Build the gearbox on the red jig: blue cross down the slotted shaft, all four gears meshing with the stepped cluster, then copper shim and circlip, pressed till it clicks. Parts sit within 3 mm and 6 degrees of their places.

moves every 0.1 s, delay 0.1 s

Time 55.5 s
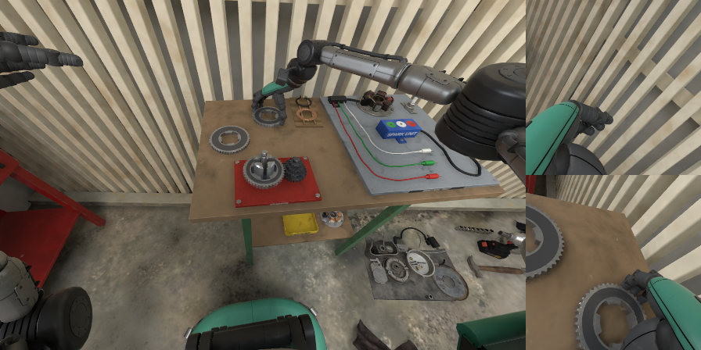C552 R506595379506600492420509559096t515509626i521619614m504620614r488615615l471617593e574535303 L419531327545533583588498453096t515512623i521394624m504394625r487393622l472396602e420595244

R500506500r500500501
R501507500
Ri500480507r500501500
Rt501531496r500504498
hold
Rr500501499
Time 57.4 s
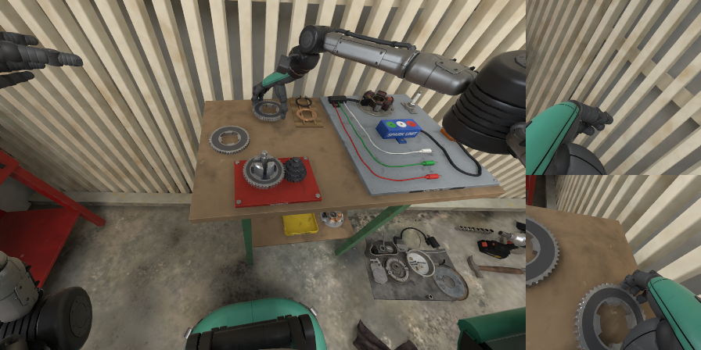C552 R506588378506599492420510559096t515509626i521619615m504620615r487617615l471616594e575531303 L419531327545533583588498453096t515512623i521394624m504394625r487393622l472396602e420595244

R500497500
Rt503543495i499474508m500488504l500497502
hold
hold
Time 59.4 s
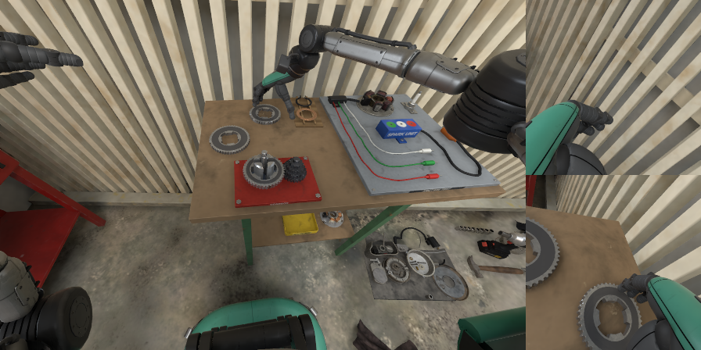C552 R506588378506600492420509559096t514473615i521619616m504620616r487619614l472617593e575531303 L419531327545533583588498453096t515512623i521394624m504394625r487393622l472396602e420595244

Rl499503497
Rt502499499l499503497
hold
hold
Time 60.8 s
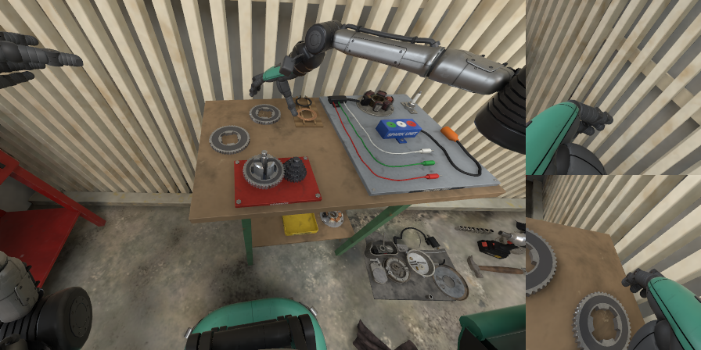C552 R505582376500600507420496560096t515469611i521624612m504625613r487626609l471621588e584529299 L419531327545533583588498453096t515512623i521394624m504394625r487393622l472396602e420595244

R499495493515500506500
R499495493514500506500e519498488
R499496494512500505500
R499497495509500504500
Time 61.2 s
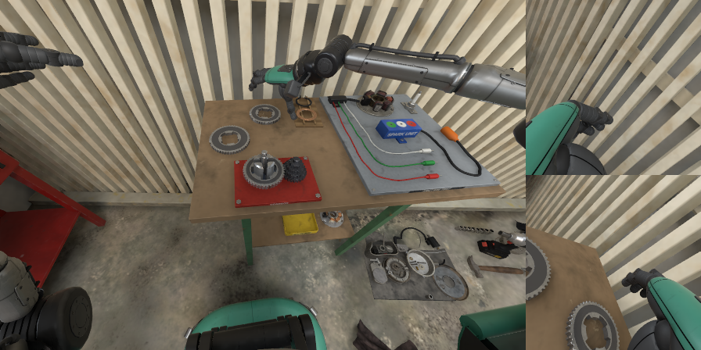C552 R505580374491596528421476557096t515469611i521624612m504625613r487626609l471621588e594529294 L419531327545533583588498453096t515512623i521394624m504394625r487393622l472396602e420595244

hold
R500500499501500501500
hold
hold
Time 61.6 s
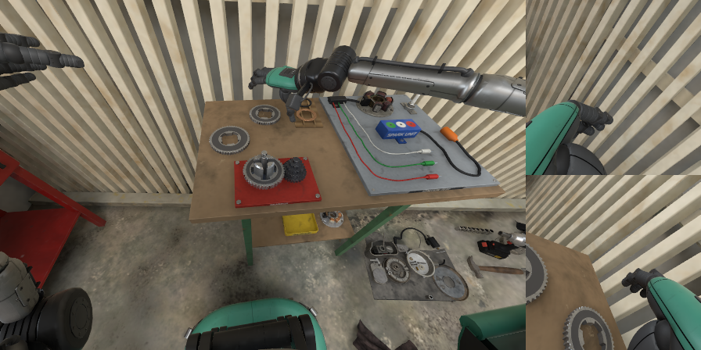C552 R504579373487593535422468554096t515469611i521624612m504625613r487626609l471621588e597530292 L419531327545533583588498453096t515512623i521394624m504394625r487393622l472396602e420595243

hold
hold
hold
R501500501
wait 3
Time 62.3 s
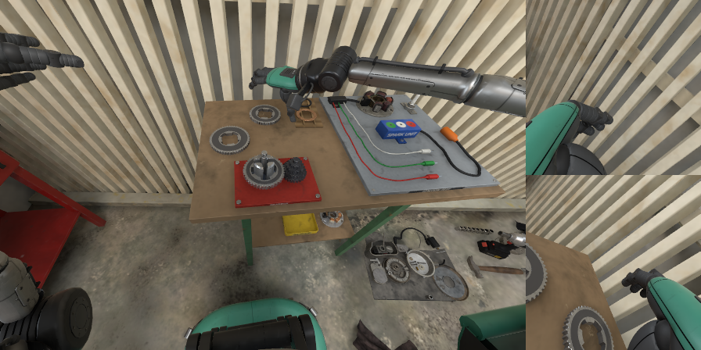C552 R505579373487593535422468554096t515469611i521624612m504625613r487626609l471621588e597530292 L419531327545533583588498453096t515512623i521394624m504394625r487393622l472396602e420595243

R500502502496500498500
R499505505492501497500
R498508509488502496500
R497510511485502494500
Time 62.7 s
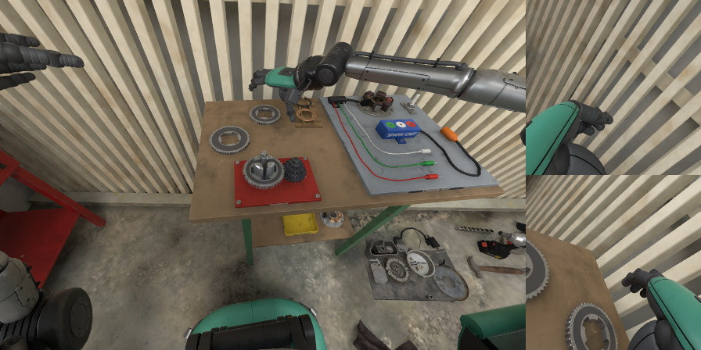C552 R505581375490595528422475557096t515469611i521624612m504625613r487626609l471621588e594529294 L419531327545533583588498453096t515512623i521394624m504394625r487393622l472396602e420595244

R497511511484501494500
R497511511484501494500
R497511511484502494500
R497511509485502494500
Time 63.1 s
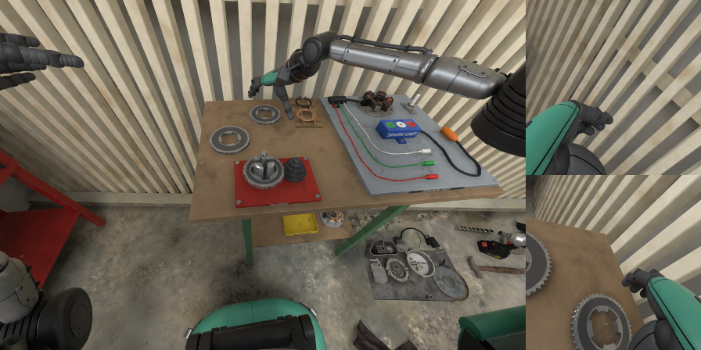C552 R504586379500600505422497562096t515469611i521624612m504625613r487626609l471621588e582530300 L419531327545533583588498453096t515512623i521394624m504394625r487393622l472396602e420595243

R498513507490501496500
R499514505495500498500e483504504
R500515502
R501512501
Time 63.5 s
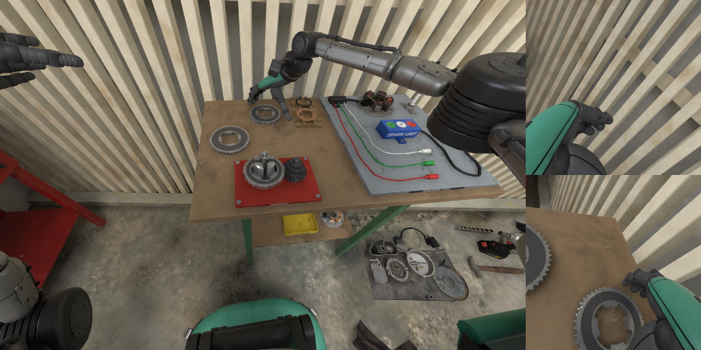C552 R503592381505599491423510563096t515469611i521624612m504625613r487626609l471621588e570532304 L419531327545533583588498453096t515512623i521394624m504394625r487393622l472396602e420595243

R504508498
R505502497
R503500497
hold
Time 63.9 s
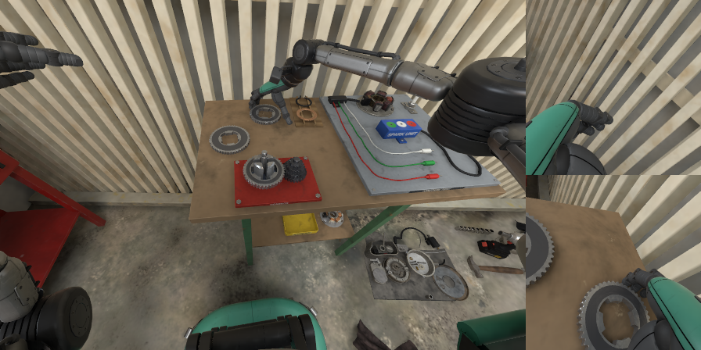C552 R504595380505599491423509563096t515469611i521625611m504626613r487626609l471621588e571534304 L419531327545533583588498453096t515512623i521394624m504394625r487393622l472396602e420595244

Rm500499500
hold
Rt500502502i500496503m500497503r500497502l501497503
R501499499t500508505i500491507m500491507r500492506l501492507
R502499499t500512508m500488509r500488509l501489510
R503500499i500500499m500500499r500489508l501490508
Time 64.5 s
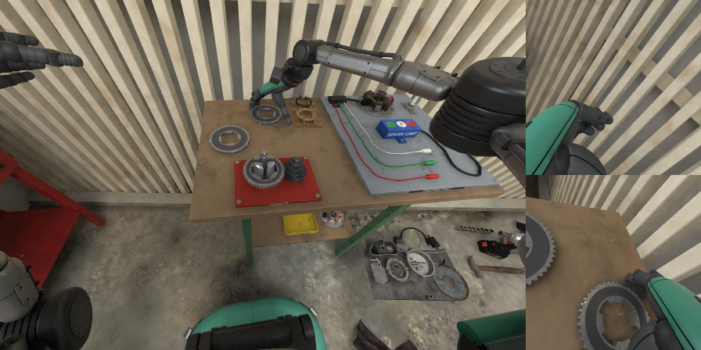C552 R504595380505600492423509563096t515471613i521623614m504624615r487623611l471618591e572534304 L419531327545533583588498453096t515512623i521394624m504394625r487393622l472396602e420595244

R504502499r500488507l500490508
R504503499t500503501r500499500l500490506
R503501498t500503501m500502498l500491506
Rt500505503r500500499l501493504
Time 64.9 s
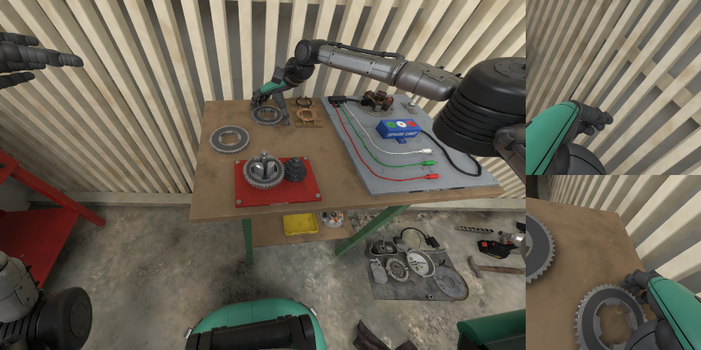C552 R505594380505600492423509563096t515482620i521622613m504624614r487615618l472605602e573534303 L419531327545533583588498453096t515512623i521394624m504394625r487393622l472396602e420595244

R502500498t500506504
R502500498t500507503l500496502
R502500498t500510502r500498501l500493503
Rt500511502l500490503
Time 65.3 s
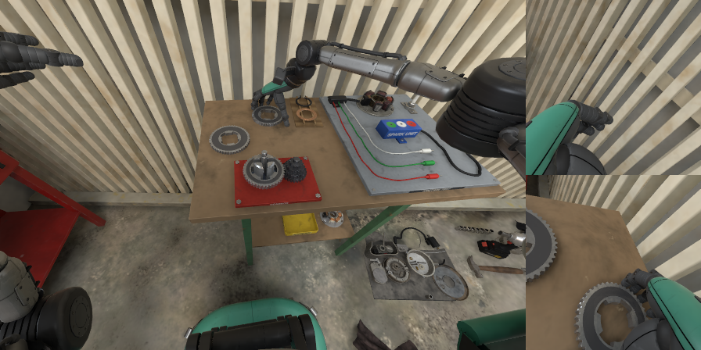C552 R506595379505600492423509563096t515488623i521623613m504624613r487617616l472598606e574533303 L419531327545533583588498453096t515512623i521394624m504394625r487393622l472396602e420595244

R502500499t500507501l500490502
R502500498t501500500r500498501l500492501
R502500498t500497500l500494500
R502500498t500497500l500493500
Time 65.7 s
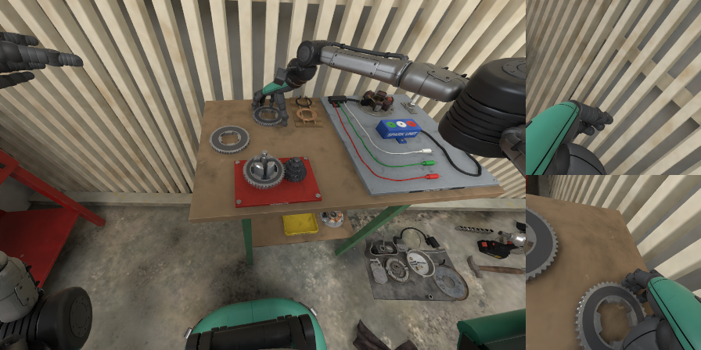C552 R506595379505600492423509563096t515497625i521623612m504624613r487617616l472587609e575533303 L419531327545533583588498453096t515512623i521394624m504394625r487393622l472396602e420595244

R502500498t500499500
Rt500503500
R501500499
R502500498
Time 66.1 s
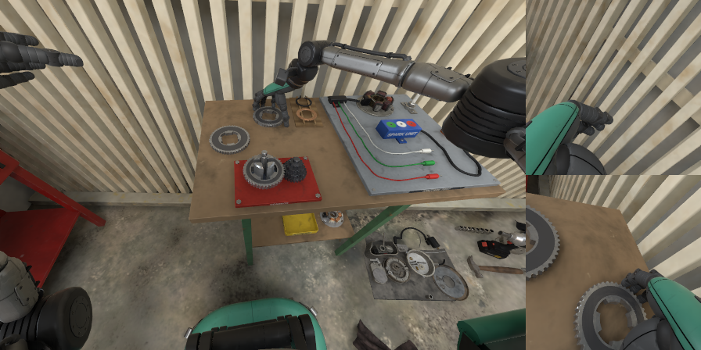C552 R507595378505600492423509563096t515495625i521623612m504624613r487617616l472580609e576533303 L419531327545533583588498453096t515512623i521394624m504394625r487393622l472396602e420595244

R502500498t500499500
R502500498
hold
R502500498t500490497r500502498l499514498
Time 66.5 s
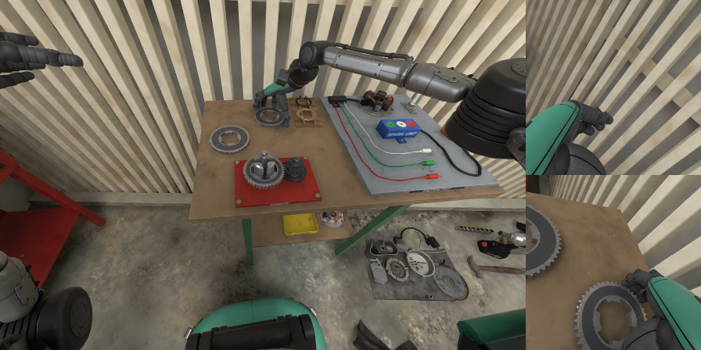C552 R508595378505600492423509563096t515496625i521623612m504624613r487617616l472580609e576533302 L419531327545533583588498453096t515512623i521394624m504394625r487393622l472396602e420595244

Rt500502500i500495503m500497501l499536485
R502500499t501522502i499487506m500492503
R502500499t502544500i499479508m500488504r501498501
R502500498t502543497i499479507m500489503r501495502
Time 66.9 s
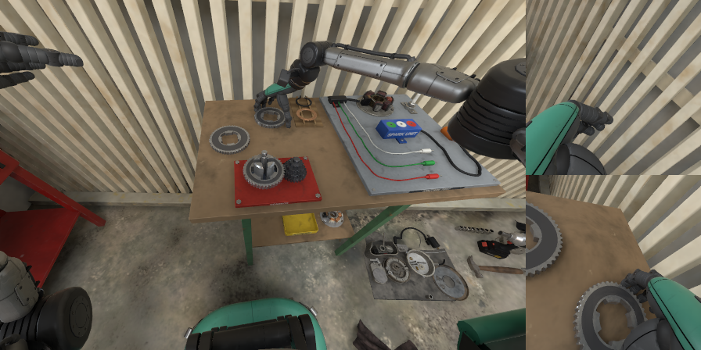C552 R508595377505600492423509563096t515498625i521621614m504622614r487619615l471610598e577533302 L419531327545533583588498453096t515512623i521394624m504394625r487393622l472396602e420595244

R502500498i499481506m500491502r500494502
R501500498t502532496i499480507r500499500
R501500498m500490503
Rr501500500
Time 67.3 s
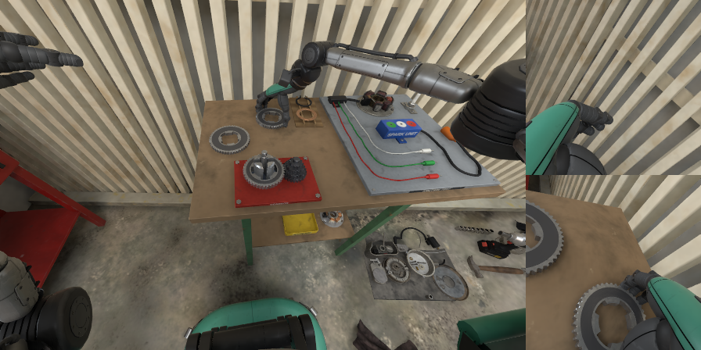C552 R509595377505600492423509563096t515508626i521619615m504619615r487614616l471616594e578533302 L419531327545533583588498453096t515512623i521394624m504394625r487393622l472396602e420595244

Rr500498501
hold
Ri500478507l500499500
R501502500t501539496i500470510m500482507r500497501l500495504
R501503500t501540496l500493505
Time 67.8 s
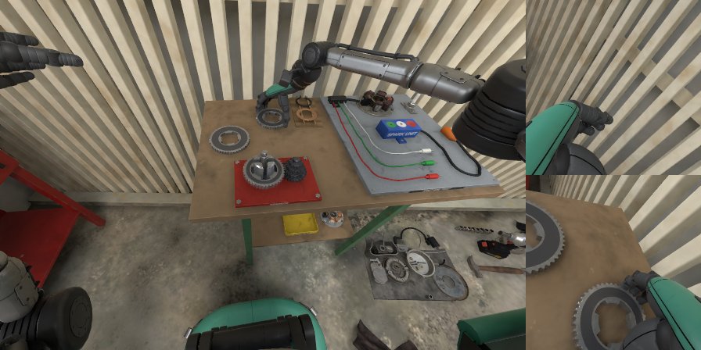C552 R509594376505600492423509563095t516508626i521619615m504619616r488614616l472615594e578533302 L419531327545533583588498453096t515512623i521394624m504394625r487393622l472396602e420595244

R501504500
R501506499t502542494i499473508m500484504
R501508499
R501509499
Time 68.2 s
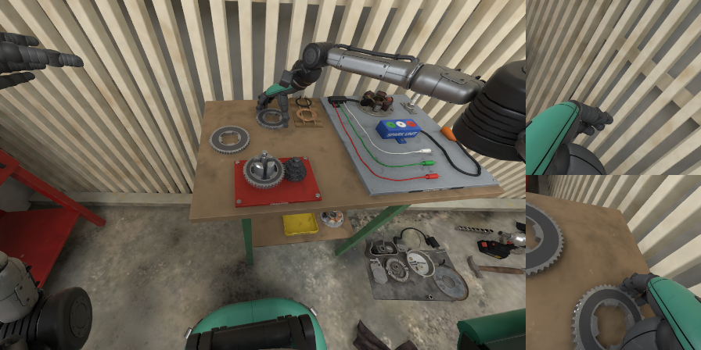C552 R509594377504600493423508563095t515507627i521617617m504617618r487612617l472608599e579533302 L419531327545533583588498453096t515512623i521394624m504394625r487393622l472396602e420595244

hold
hold
R502507500
R502505500
R501503499
